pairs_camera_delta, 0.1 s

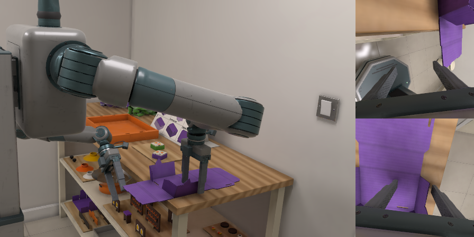R 56 248 1397, -6 97 25, 54 24 -80, 93. L -232 294 1477, 34 86 -39, 42 -51 -75, 100. Base. Camera 1482, 6 -97 -25

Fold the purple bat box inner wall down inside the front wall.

R: position x=-2 y=+21 z=+4 rotation rx=+0.2 ry=+0.0 rz=-0.2 | L: position x=+6 y=-1 z=-9 rotation rx=+0.1 ry=+0.0 rz=-0.1 | base forward=+0 left=+0 turn_left=+0.0
